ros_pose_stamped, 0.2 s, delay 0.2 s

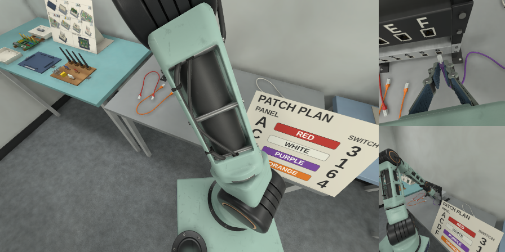R 582 33 107, 51 -19 -84, -34 -94 1, 12. Base. Camera -11 131 642, 53 -3 -85, -6 -100 0
pose: {position: {x: 0.5823, y: 0.0332, z: 0.1072}, orientation: {x: 0.945, y: -0.163, z: 0.277, w: 0.054}}
gripper: {position: 0.0120}
base: {forward: 0.0000, left: 0.0000, turn_left: 0.000}

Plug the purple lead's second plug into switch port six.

pose: {position: {x: 0.5885, y: 0.0316, z: 0.1048}, orientation: {x: 0.945, y: -0.162, z: 0.278, w: 0.054}}
gripper: {position: 0.0005}
base: {forward: 0.0001, left: 0.0002, turn_left: 0.000}
